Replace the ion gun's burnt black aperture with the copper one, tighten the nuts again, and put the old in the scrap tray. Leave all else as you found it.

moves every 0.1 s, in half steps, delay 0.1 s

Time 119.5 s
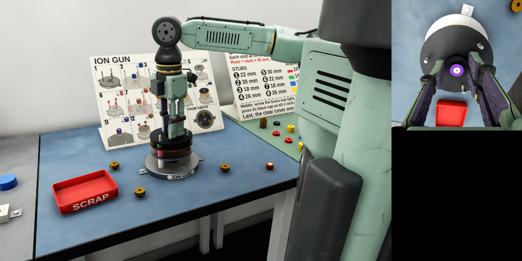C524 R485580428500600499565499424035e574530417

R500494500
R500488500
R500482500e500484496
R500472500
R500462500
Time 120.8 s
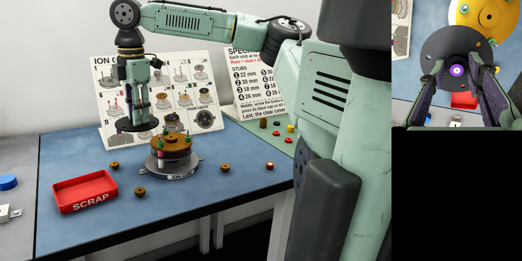C524 R457571427501600499565499424035e546524419

R387500495e389504485
R389502496e389508479
R387510495e388514472
R395528497e396524469
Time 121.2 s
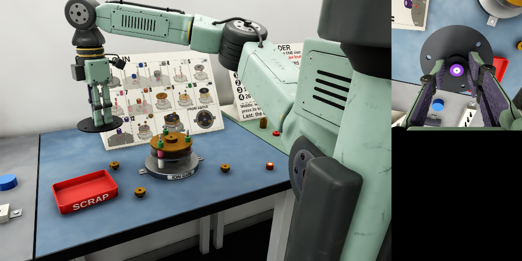C524 R433572426501600499565499424035e521526414

R409554499e414536472
R431576499e441544481
R457594499e467548495
R478602500e487550505
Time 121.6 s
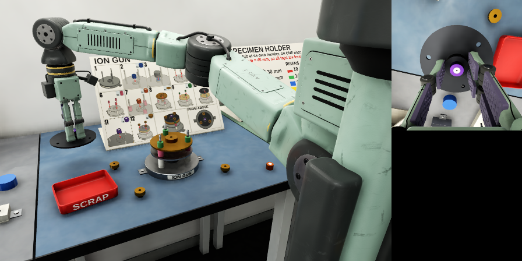C524 R418587426500600499565499424035e506535410

R493586501e498544510
R500562500e505530509
R502536501e504516506
R502518501e501508503
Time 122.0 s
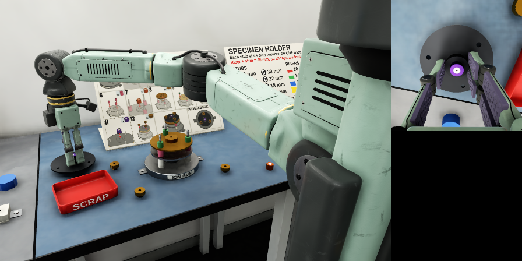C524 R417602426500600500565500424035e506542412

R500506500
R500504500
hold
hold
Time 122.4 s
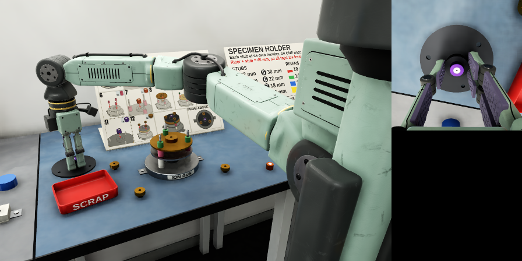C524 R417603426500600499565500424035e506543412

hold
R500500500502500501510
R500500500502500501506
hold
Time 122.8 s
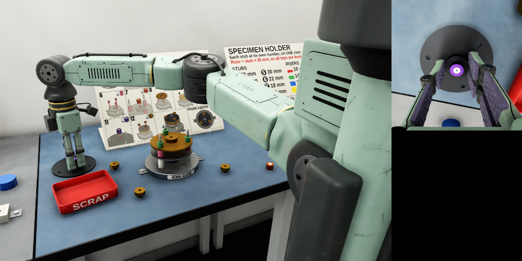C524 R417603426500600500565500424041e506543412

hold
hold
R501498498
R501494498
R500488500
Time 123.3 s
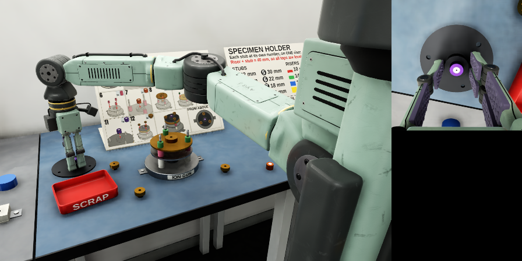C524 R417603426500600500565500424041e507543412

R500482500
R500474500
R500466500
R500464500500502500500
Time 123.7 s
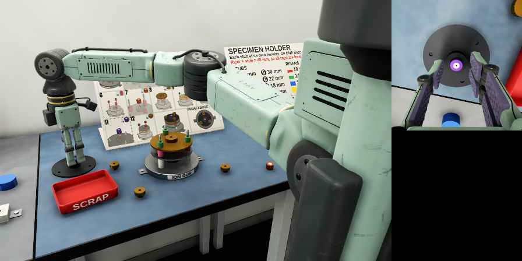C524 R417598426500600500565500424041e506540411

R504450500500504500500e504472495
R513426501500506500500e509458495
R533408503500510500500e525450502
R558412503498512499500e554452512
